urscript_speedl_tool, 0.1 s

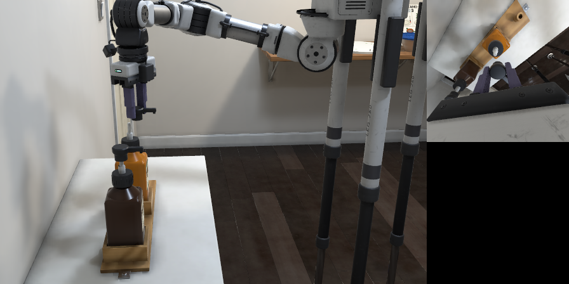R -181 350 1137, 0 100 0, 46 0 89, 32. Base. Camera 619, 0 35 94, 100 0 0

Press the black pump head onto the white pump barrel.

speedl(in_tool([0.078, -0.001, 0.010, 0.00, 0.00, 0.00]), a=5)
rq_move(255)
set_base([0.000, 0.000, 0.00])
